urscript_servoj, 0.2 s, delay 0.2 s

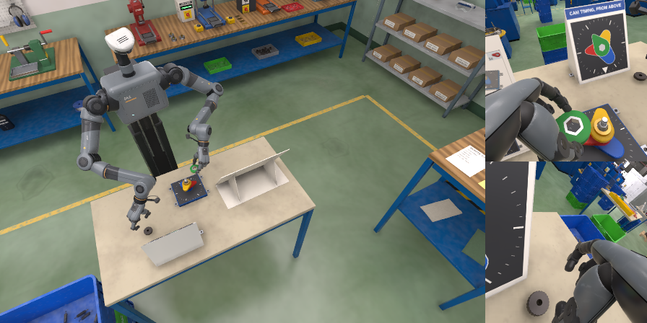R joints 24 40 -43 93 12 -98 112, 563 -314 118, 0 1 -100, 30 -95 -1, 30, tips 17 15 108, 27 78 109, 6 44 75, -13 40 67. L joints 10 53 -42 126 37 -52 59, 465 83 175, -18 -45 -87, -98 18 11, 30, tips 17 -15 124, 26 -79 125, 6 -45 64, -14 -43 56. Torso joints 814. Base. Camera 1440 -242 1415, -53 35 -77, 59 81 -4
servoj([0.4200, 0.7067, -0.7531, 1.6161, 0.2173, -1.7167, 1.9565]) # right
rq_move(177) # right
set_thumb([0.017, 0.015, 0.108]) # right
set_index([0.027, 0.078, 0.109]) # right
set_middle([0.006, 0.044, 0.075]) # right
set_ring([-0.013, 0.040, 0.067]) # right
servoj([0.1753, 0.9167, -0.7269, 2.1969, 0.6489, -0.9051, 1.0215]) # left
rq_move(175) # left
set_thumb([0.017, -0.015, 0.124]) # left
set_index([0.026, -0.079, 0.125]) # left
set_middle([0.006, -0.045, 0.064]) # left
set_ring([-0.014, -0.043, 0.056]) # left
set_torso([0.814])
set_base([0.000, 0.000, 0.0000])

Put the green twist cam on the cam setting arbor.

rq_move(176) # right
set_middle([0.006, 0.044, 0.074]) # right
set_ring([-0.013, 0.040, 0.066]) # right
servoj([0.3746, 0.9355, -0.7990, 2.0899, 1.0299, -0.8728, 0.6534]) # left
rq_move(216) # left
set_thumb([0.021, -0.035, 0.121]) # left
set_index([0.024, -0.058, 0.121]) # left
